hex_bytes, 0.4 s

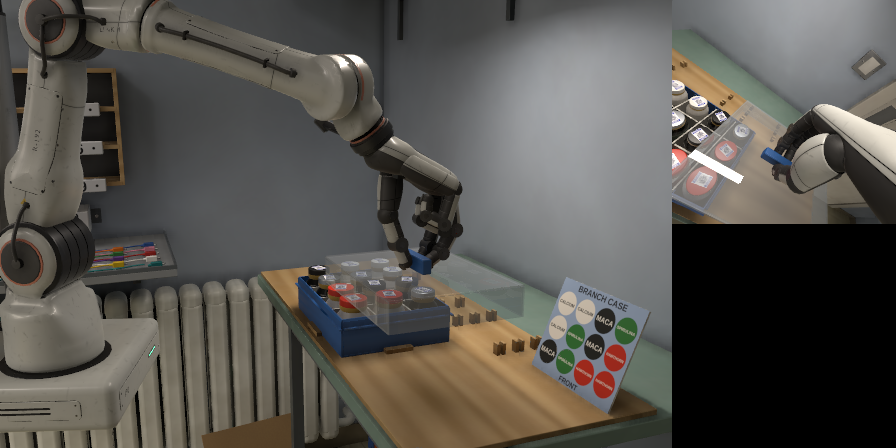R 121 255 957, 0 100 0, 95 0 32, 11, tips 21 50 176, 33 82 178, 9 82 177, -14 60 80, -31 59 72. Base. Camera 446, 0 21 98, 100 1 0

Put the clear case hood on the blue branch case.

C967F57FC800800800FFF8008008008008008008008008008068127F8800800800800800800
